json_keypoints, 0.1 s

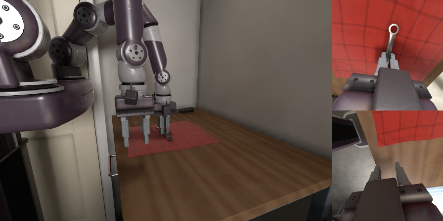R 271 -149 958, -1 0 -100, 100 2 -1, 42. L 411 47 896, 0 0 -100, -100 -3 0, 12. Base. Camera 227 -560 1141, 30 92 -24, 95 -31 -1
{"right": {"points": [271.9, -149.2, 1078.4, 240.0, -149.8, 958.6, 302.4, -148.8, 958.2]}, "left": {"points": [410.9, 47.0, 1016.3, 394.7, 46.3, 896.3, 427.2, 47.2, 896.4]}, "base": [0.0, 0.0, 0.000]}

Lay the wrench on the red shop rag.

{"right": {"points": [271.9, -149.3, 1078.3, 240.0, -150.0, 958.5, 302.5, -149.0, 958.1]}, "left": {"points": [410.8, 46.5, 1016.5, 389.1, 45.7, 896.5, 432.6, 46.9, 896.5]}}
